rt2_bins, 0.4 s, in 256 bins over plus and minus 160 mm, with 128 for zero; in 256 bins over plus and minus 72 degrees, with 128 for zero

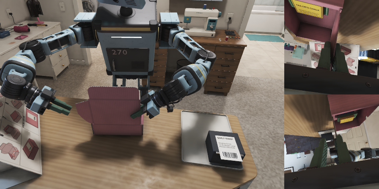R 609 -216 166, -4 82 -57, -100 -4 1, 20. L 597 59 133, -4 -76 -65, 100 -5 0, 7. Base. Camera 1178 97 669, -80 -1 -59, -1 100 1

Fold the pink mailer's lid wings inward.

0 141 133 131 134 128 129 209 128 128 128 128 128 128 255 128 128 128
